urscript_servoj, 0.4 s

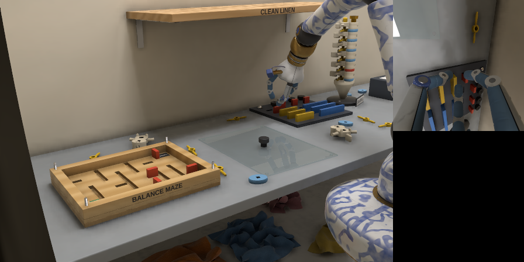R joints -28 15 -42 109 27 34 3, 575 -55 81, 47 0 -88, 75 -53 40, 25, tips 0 -21 147, 18 10 147, -17 10 147. Torso joints 374. Base. Camera -445 912 433, 80 -50 -32, -54 -84 -3
servoj([-0.4891, 0.2597, -0.7300, 1.9026, 0.4721, 0.6011, 0.0464])
rq_move(210)
set_thumb([0.000, -0.021, 0.147])
set_index([0.018, 0.010, 0.147])
set_middle([-0.017, 0.010, 0.147])
set_torso([0.374])
set_base([0.000, 0.000, 0.0000])

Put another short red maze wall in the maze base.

servoj([-0.4880, 0.2596, -0.7290, 1.9024, 0.4736, 0.6016, 0.0450])
rq_move(209)
set_thumb([0.000, -0.021, 0.146])
set_index([0.018, 0.011, 0.147])
set_middle([-0.018, 0.010, 0.147])
set_base([0.000, -0.084, -0.0018])
